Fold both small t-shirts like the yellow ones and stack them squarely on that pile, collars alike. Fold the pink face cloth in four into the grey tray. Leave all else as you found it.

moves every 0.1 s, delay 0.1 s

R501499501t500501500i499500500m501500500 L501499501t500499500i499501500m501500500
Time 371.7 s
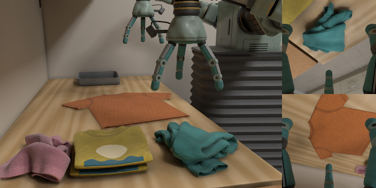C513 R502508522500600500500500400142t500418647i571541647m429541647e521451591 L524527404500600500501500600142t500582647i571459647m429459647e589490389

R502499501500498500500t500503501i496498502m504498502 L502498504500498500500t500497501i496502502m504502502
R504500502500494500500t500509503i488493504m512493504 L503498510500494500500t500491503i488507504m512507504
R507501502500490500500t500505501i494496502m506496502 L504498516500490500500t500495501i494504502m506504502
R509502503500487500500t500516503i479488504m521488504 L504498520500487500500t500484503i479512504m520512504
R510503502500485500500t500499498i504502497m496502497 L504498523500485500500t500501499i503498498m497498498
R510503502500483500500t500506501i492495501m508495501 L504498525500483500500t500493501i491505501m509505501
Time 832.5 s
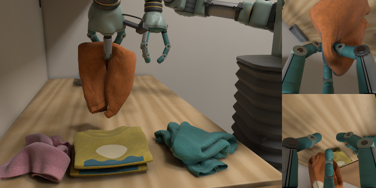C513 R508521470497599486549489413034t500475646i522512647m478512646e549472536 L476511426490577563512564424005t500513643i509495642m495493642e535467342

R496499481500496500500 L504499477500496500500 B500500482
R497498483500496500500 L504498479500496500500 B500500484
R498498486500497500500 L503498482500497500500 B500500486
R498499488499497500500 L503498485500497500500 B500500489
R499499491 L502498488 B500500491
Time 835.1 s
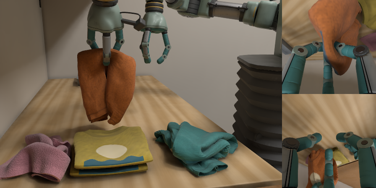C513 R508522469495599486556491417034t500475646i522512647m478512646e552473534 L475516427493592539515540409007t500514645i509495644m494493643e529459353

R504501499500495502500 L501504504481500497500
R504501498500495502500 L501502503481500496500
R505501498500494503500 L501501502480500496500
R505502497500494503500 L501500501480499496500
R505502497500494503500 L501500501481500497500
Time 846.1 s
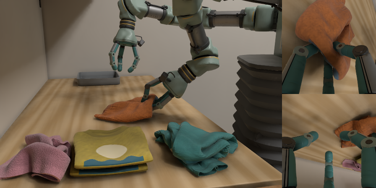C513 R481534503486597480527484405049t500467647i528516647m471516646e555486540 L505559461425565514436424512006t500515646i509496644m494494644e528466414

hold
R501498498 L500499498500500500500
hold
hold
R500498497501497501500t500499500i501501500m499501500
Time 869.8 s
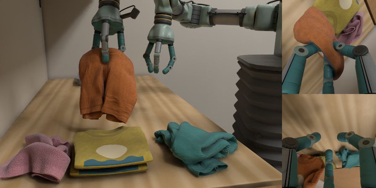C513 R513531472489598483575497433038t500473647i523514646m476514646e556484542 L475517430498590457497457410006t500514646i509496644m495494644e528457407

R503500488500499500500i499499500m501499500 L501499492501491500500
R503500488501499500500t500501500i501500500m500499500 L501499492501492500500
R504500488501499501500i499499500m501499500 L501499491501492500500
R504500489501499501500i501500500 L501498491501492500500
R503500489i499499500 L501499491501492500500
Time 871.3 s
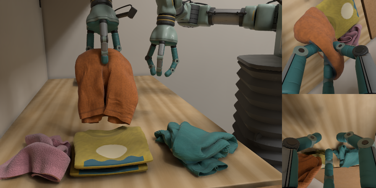C513 R515532465489598484576498435035t500474647i522513646m478513646e552483536 L474517425507591459515459410006t500514646i509496644m495494644e527459406

L503499499
hold
hold
hold
hold
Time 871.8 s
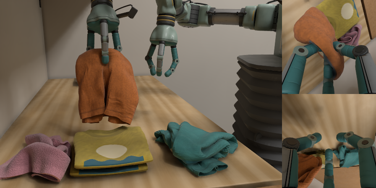C513 R515532465489598484576498435035t500474647i522513646m478513646e552483536 L475517425507591459515459410006t500514646i509496644m495494644e527459406

hold
hold
hold
hold
hold
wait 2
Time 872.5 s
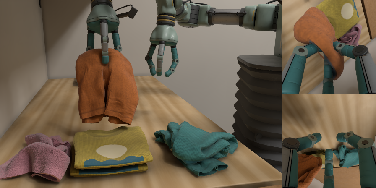C513 R515532465489598484576498435035t500474647i522513646m478513646e552483536 L475517425507591459515459410006t500514646i509496644m495494644e527459406

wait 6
L503499497503500501500
L503499496505500501500
L503499494506499501500
L503499493506499501500
L503499493506500501500
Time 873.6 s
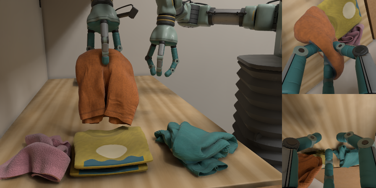C513 R515532465489598484576498435035t500474647i522513646m478513646e552483536 L475518424506593464516463408006t500514646i509496644m495494644e527458401

L503499494507500501500
L503499493507500501500t500486493
L503499493508500502500
L503499492508500502500
L503499491508500502500i485508491
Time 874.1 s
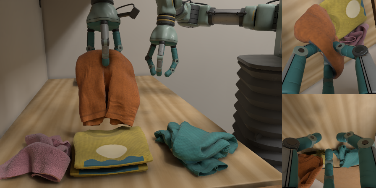C513 R515532465489598484576498435035t500474647i522513646m478513646e552483536 L475518422505596473516473405006t500514646i509495644m495494644e526456391

L503499491508500501500
L503500490509500501500
L504500490509500501500t500486493
L504501489510500502500
L504500489510500502500
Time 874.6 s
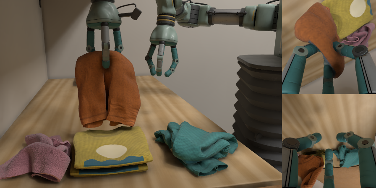C513 R515532465489598484576498435035t500474647i522513646m478513646e552483536 L476518418503599485517485403006t500514646i509495644m495493644e525455379

L504500488510499502500e500512467
L504501487511499502500e501513466
L504501487511500502500
L504503486512500502500
L504504485512500502500
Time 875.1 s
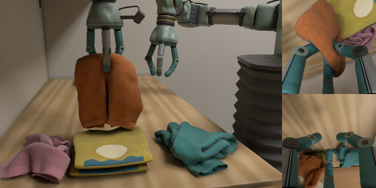C513 R515532465489598484576498435035t500474647i522513646m478513646e552483536 L477519414500600501517501401006t500514646i509495644m495493644e526459364

L504506483512500503500
L505507482512500503500
L506508481512500503500
L506508480512500502500
L506508478513500502500
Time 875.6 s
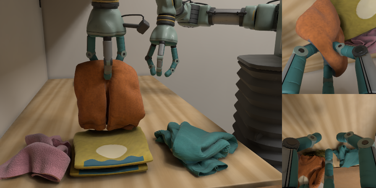C513 R515532464489598484576498435035t500474647i522513646m478513646e552483536 L478523407496598518517519403006t500514646i509495644m495493644e529465347

L505508478512500502500
L504505484509500502500
L503502492
hold
hold
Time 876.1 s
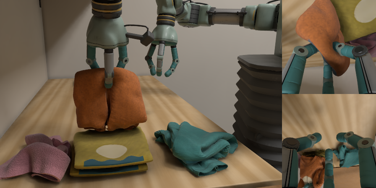C513 R515532464489598484576498435035t500474647i522513646m478513646e552484536 L479525400494595531516532407006t500514646i509495644m495493644e534472334

hold
hold
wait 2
L501498502
L500498503
hold
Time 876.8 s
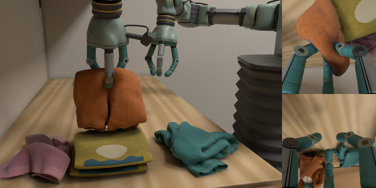C513 R515532464489598484576498435035t500474647i522513646m478513646e552484536 L479525400494595531516532407006t500514646i509495644m495493644e534472334

hold
hold
hold
L503502492504500501500
L505505484508500502500
L506508477511500502500
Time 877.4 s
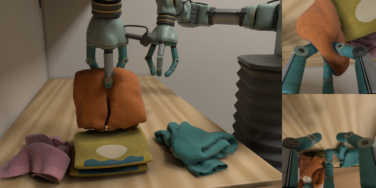C513 R515532465489598484576498435035t500474647i522513646m478513646e552483536 L479526400494594533516533407006t500514646i509495644m495493644e534472334

L506509477512500503500
L506510479513500502500
L506511481512500502500
L505511483512500502500
L505511484511500503500
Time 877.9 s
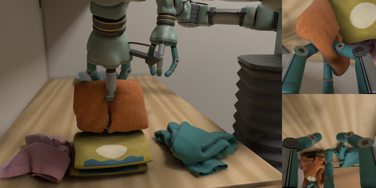C513 R515532464489598484576498435035t500474647i522513646m478513646e552484536 L481530391492587549515550414006t500514646i509495644m495493644e542481321

L504511485511500503500
L504511486511500502500
L504512487510500502500
L504512488510500502500
L504512489510500502500
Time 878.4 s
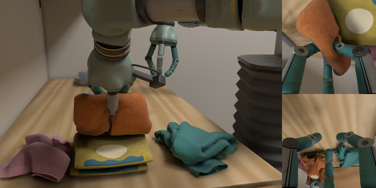C513 R515532464489598484576498435035t500474647i522513646m478513646e553484536 L482535385489578562513563423006t500514646i509495645m494493644e549488314

L504511489509500502500
L504511491509500502500
L503511491508500502500
L503511492508500501500
L503511493507500501500
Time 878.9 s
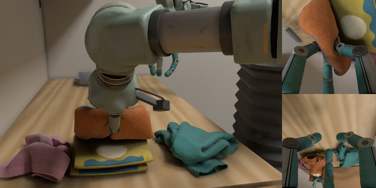C513 R515532464489598484576498435035t500474647i522513646m478513646e552484536 L483541381487569572511573432006t500514646i509495645m494493644e554494310

L503511494507500501500
L503510494507499502500
L502510493507499502500
L502510494506500502500
L502510495506500502500
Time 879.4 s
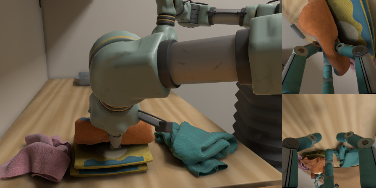C513 R515532464489598484576498435035t500474647i522513646m478513646e552484536 L483546378486561578511580440006t500514646i509495645m494493644e557498308

L502510496506500501500
L502507497
hold
hold
L501498501500500501500
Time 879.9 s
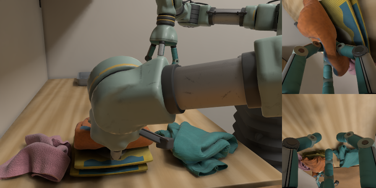C513 R515532464489598484576498435035t500474647i522513646m478513646e553484536 L483549376485555582510583446006t500514646i509495645m494493644e558501308

hold
hold
hold
L502500500502500500500
L502501499504500501500
L502503498507500501500
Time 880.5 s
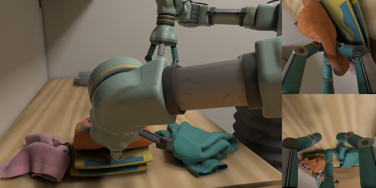C513 R515532464489598484576498435035t500474647i522513646m478513646e553484536 L483549376485554583509584446006t500514646i509495645m494493644e558501308

L502504498509501502500
L501504497510501502500
L501504497510500502500
L501503497509500502500
L502502498508500502500
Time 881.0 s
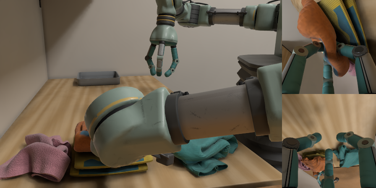C513 R515532464489598484576498435035t500474647i522513646m478513646e552484536 L483551375485543589507590458006t500514646i509495645m494493644e559505308

L502501499
hold
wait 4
L501498501
L501497501
L501496500t500490495i489507493m508509494
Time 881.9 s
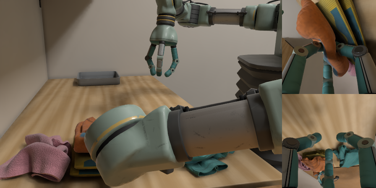C513 R515532464489598484576498435035t500474647i522513646m478513646e553484536 L483552374484538591506593463006t500513646i509495645m494493644e559508308

Lt500498499i499501499m498503500
L501495500t500503501i505497502m491499502
Lt500505501i507496502m489498503
L502495501t500506500i509495502m487497502
L502496500500499500500m490497501
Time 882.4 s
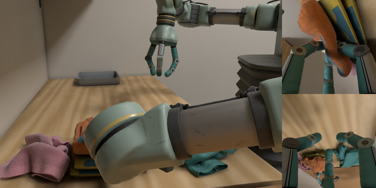C513 R515532464489598484576498435035t500474647i522513646m478513646e552484536 L483551374484538591506593463018t500518647i514492646m486491646e559507308

L501496500t500508499i506497500m493497500
L501496500i503499500m498498500
L501496500t500507500i504498500m497497500
L501496500t500506501m498498500
hold
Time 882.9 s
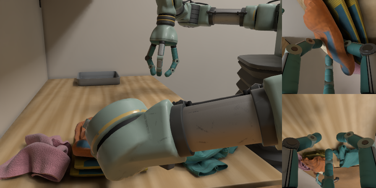C513 R515532464489598484576498435035t500474647i522513646m478513646e553484536 L483550374483538591506593463035t500527646i521488647m478487647e560507308

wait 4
Lt500500501
hold
L502499499t500499500
L502499497i501499500
L502499495
L502498495m499499500
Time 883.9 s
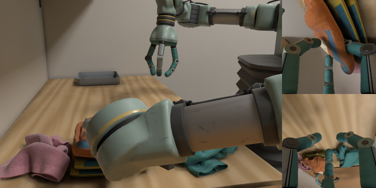C513 R515532464489598484576498435035t500474647i522513646m478513646e552484536 L483550373483538591506593463039t500528647i523487647m477487647e560507307

L503498494
L503498494
L503499493
L503499492501501500500i501500500m499500500
L503499490
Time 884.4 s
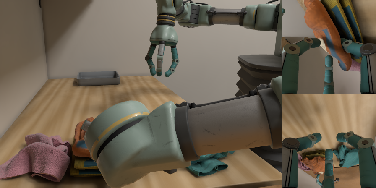C513 R515532464489598484576498435035t500474647i522513646m478513646e552484536 L484550370483538591506593463040t500528647i524486647m476486647e561506307

L503498489500500500500t500501500
L504498488499500500500
L504497486497500499500t500501500i501499500m499499500
L505497482495500499500t500501500
L505496482493500499500t500501500i502499500
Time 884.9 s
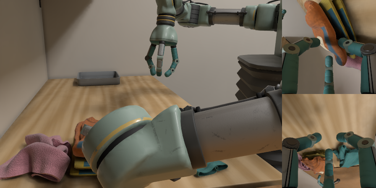C513 R515532464489598484576498435035t500474647i522513646m478513646e553484536 L485550364484539591507592462042t500529647i525486647m475485647e562506306

L505495483493500499500
L505493489491502500500t500502500m498499500
L505492494487505502500
L505489499483508505500t500502500i502499500m498499500
L505487502481510506500
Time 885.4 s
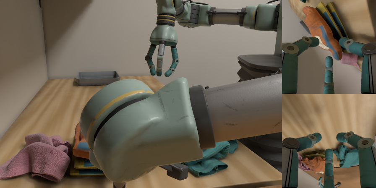C513 R515532464489598484576498435035t500474647i522513646m478513646e553484536 L487548358487551585505586450046t500532647i527485647m473484647e563502304

L506485503481511507500t500502500i503498500m498499500
L506483503482511507500
L506482503482510506500t500503500m498499500
L506481503483509506500t500502500
L506481504484509506500t500502500i502499500m498499500
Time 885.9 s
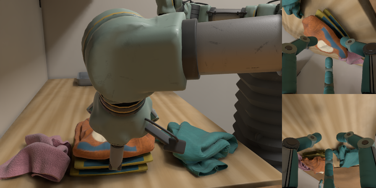C513 R515532464489598484576498435035t500474647i522513646m478513646e553484536 L489543359492570571488570429052t500534647i530483647m471483647e563496304

L506481504485508505500
L506481505486508505500t500501500
L506480506487507504500i501499499
L506481506488507504500t500502499i501499499m499499499
L506481507489506504500t500501500
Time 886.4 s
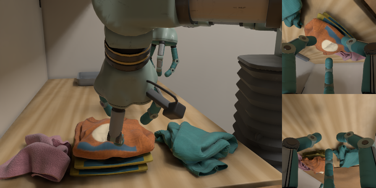C513 R515532464489598484576498435035t500474647i522513646m478513646e553484536 L491536360494583555474552419056t500536647i531482647m469482647e562490304

L506482507489506504500t500502500i501499500m498499500
L506483507490506504500t500501500
L505485506491505503500e493489505
Le494492504
hold
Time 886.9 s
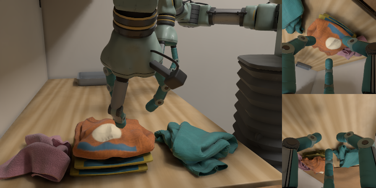C513 R515532464489598484576498435035t500474647i522513646m478513646e552484536 L493530362493590543465538415059t500538646i532481647m467481647e560486305

hold
hold
L498498508498498499500t500498500i498502500m503502500
L495499517495496498500t500494499i492505498m508505498
L491500525492494497500t500499500i499501500m502501500
L489501529491492496500t500495499i493504498m507504498
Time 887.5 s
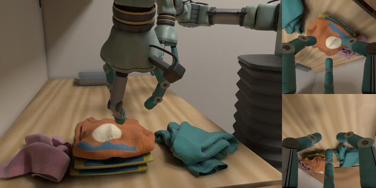C513 R515532464489598484576498435035t500474647i522513646m478513646e552484536 L492529364493591540466536413054t500536646i530483646m470483647e558485307

L488503532489490495500t500498501i499501501m502501501
L487505534488489495500t500496501i497502501m503502501
L487508535487488494500t500496501i498501501m503501501
L487509535486488494500t500495500i496502500m504502500
L488511533487487495500t500494500i496502500m504502500
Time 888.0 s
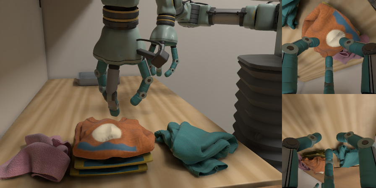C513 R515532464489598484576498435035t500474647i522513646m478513646e552484536 L487532376495597524481523405043t500531647i526485647m475486647e545482318

L489513531488487496500t500496499i496502499m504503499
L491516526489487497500t500492497i490506496m510506496
L493517522490488497500t500498499i498501499m502501499
L494517518492490498500t500496499i495503499m505503498
L496515515493492498500t500501501i503498502m497498502
